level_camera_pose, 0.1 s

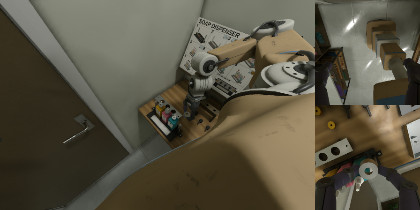R 163 546 320, -1 100 -1, 23 0 -97, 27, tips 0 -20 146, 0 23 146. L -381 219 23, 12 98 -14, 77 0 64, 126, tips 0 75 146, 0 -74 147. Base. Head -40 55. Camera 1582, 0 82 57, 100 0 0
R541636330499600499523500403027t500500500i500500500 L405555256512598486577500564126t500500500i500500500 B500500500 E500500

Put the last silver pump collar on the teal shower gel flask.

R533632334500600499524499403013t500513496i500480493
